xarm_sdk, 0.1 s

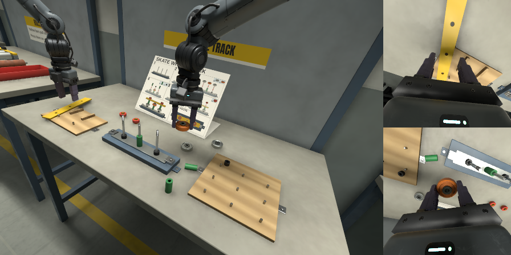R 349 -163 980, 0 0 -100, -44 90 0, 46. L 365 429 906, 0 1 -100, 24 -97 0, 56. Base. Camera -109 -365 1255, 82 30 -49, 41 -90 14
right.set_servo_cartesian([349.2, -163.3, 980.0, -180.0, 0.1, -154.0])
right.set_gripper_position(416)
left.set_servo_cartesian([364.9, 428.9, 906.0, -179.7, -0.1, 14.0])
left.set_gripper_position(505)
base.move(0.0, 0.0, 0.0)

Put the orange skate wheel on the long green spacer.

right.set_servo_cartesian([329.4, -114.4, 991.2, -180.1, 0.0, -154.0])
right.set_gripper_position(330)
left.set_servo_cartesian([364.7, 428.9, 906.0, -179.7, -0.1, 14.0])
